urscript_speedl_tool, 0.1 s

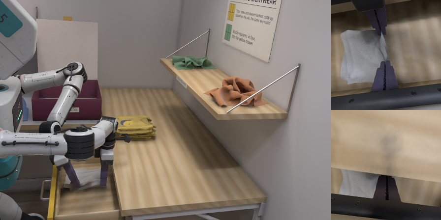R -185 778 1128, -5 100 -2, 25 0 -97, 3. L -289 776 1101, 33 94 10, 26 1 -97, 2. Base. Camera 1504, 3 36 93, 100 -9 0

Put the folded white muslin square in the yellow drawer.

speedl(in_tool([-0.009, 0.031, 0.011, 0.00, 0.00, 0.00]), a=5) # right
rq_move(200) # right
speedl(in_tool([0.006, 0.041, 0.013, 0.00, 0.00, 0.00]), a=5) # left
rq_move(198) # left
set_base([0.000, 0.000, 0.00])
